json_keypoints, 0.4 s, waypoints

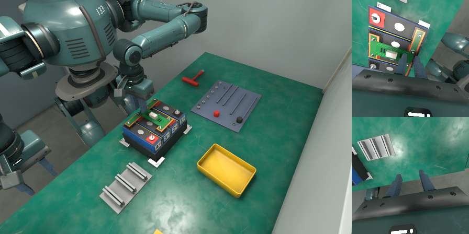R 400 -372 991, 0 0 -100, 8 -100 0, 46. L 357 -30 940, -1 -1 -100, -98 -18 1, 20. Base. Camera 791 -312 1425, -47 49 -73, 76 65 -4
{"right": {"points": [400.0, -371.5, 1111.4, 397.4, -339.1, 991.3, 402.9, -404.7, 991.5]}, "left": {"points": [358.0, -29.0, 1060.3, 337.1, -33.5, 940.5, 376.5, -26.3, 940.1]}, "base": [0.0, 0.0, 0.000]}

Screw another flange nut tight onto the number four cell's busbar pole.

{"right": {"points": [400.0, -371.3, 1111.5, 397.4, -338.9, 991.4, 402.8, -404.5, 991.6]}, "left": {"points": [371.7, 29.5, 1063.7, 352.2, 17.6, 944.0, 389.9, 38.4, 943.5]}}
